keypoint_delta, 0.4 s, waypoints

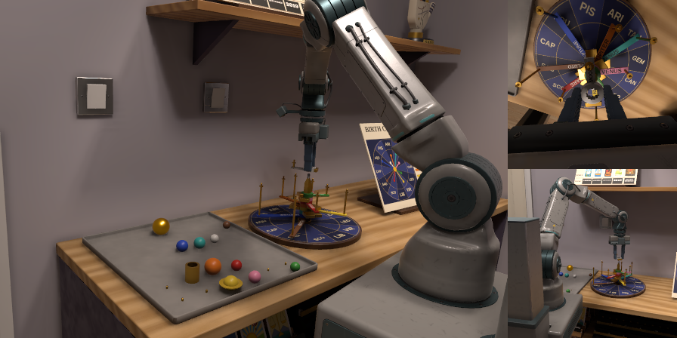R 169 242 1156, 4 100 -2, 32 0 95, 32. Base. Camera 423, 1 22 98, 100 -6 0

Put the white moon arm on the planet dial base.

R499514499503500511497500492 B500500500
